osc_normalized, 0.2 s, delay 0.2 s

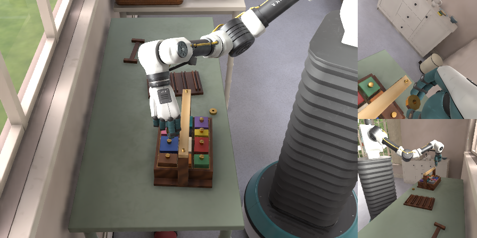R 551 -409 210, 0 0 -100, 69 72 0, 22, tips 15 25 125, 23 63 125, 7 62 125, -10 43 58, -22 41 52. Base. Camera 1230 3 1030, -62 -35 -70, -49 87 0

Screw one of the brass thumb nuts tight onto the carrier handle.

[0.031, 0.079, -0.078, 0.002, 0.000, 0.042, 0.85, 0.000, 0.000, 0.000, 0.000, 0.000, 0.000, 0.000, 0.000, 0.000, 0.000, 0.000, 0.000, 0.000, 0.000, 0.000, 0.000, 0.000, 0.000]
